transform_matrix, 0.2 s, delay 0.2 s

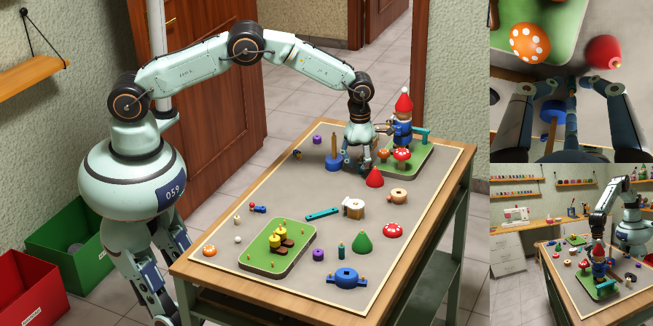R 565 309 47, 0 0 -100, -23 -97 0, 29, tips 0 -22 147, 19 11 147, -20 11 147. Base. Camera 1229 -1314 1126, -47 71 -52, 86 51 -9
matrix: 0.972 -0.235 -0.002 0.565 -0.235 -0.972 0.000 0.309 -0.002 0.000 -1.000 0.047; gripper: 0.029; thumb: 0.000 -0.022 0.147; index: 0.019 0.011 0.147; middle: -0.020 0.011 0.147
base: 0.000 0.000 0.000

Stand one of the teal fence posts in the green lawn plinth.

matrix: 0.972 -0.235 -0.001 0.565 -0.235 -0.972 0.001 0.309 -0.001 -0.001 -1.000 0.042; gripper: 0.021; thumb: 0.000 -0.016 0.147; index: 0.015 0.008 0.147; middle: -0.015 0.008 0.147
